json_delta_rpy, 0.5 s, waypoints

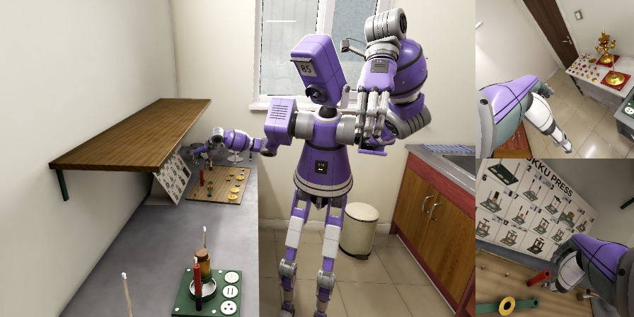R -33 -662 137, -9 -3 -100, 0 -100 3, 38, tips 15 20 124, 23 73 125, 6 73 125, -10 40 66. L 586 121 620, 0 0 -100, -100 0 0, 96, tips 15 12 123, 21 -106 124, 4 -106 125, -13 -107 122. Base. Camera 1240 104 783, -85 -36 -38, -39 92 0

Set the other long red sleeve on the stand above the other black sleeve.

{"right": {"position": {"x": 0.2, "y": -0.2, "z": -39.2}, "thumb": {"thumb_x": 0.1, "thumb_y": -0.1, "thumb_z": 0.0}, "index": {"index_x": 0.0, "index_y": 0.1, "index_z": 0.0}, "middle": {"middle_x": -0.1, "middle_y": -0.6, "middle_z": -0.1}, "ring": {"ring_x": 0.0, "ring_y": 0.4, "ring_z": -0.4}}, "left": {"position": {"x": 0.1, "y": 0.3, "z": -0.2}}}
